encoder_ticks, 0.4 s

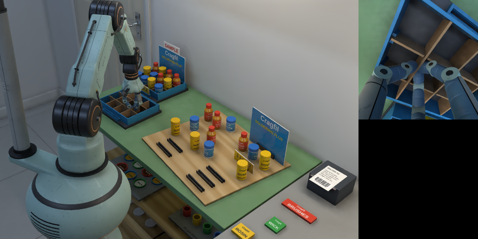R joints -18 48 91 -4 36 -50, 525 166 45, 1 -2 -100, 33 94 -1, 0, tips 0 -10 146, 6 4 146, -6 4 146. Torso joints 323. Base. Camera -823 -794 1064, 73 40 -55, 48 -88 0
1845,2598,3089,2007,2462,1479,0,0,-10,146,6,4,146,-6,4,146,323,0,0,2048

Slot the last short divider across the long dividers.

1845,2598,3089,2006,2462,1479,5,0,-13,147,9,6,146,-9,6,146,323,0,0,2048
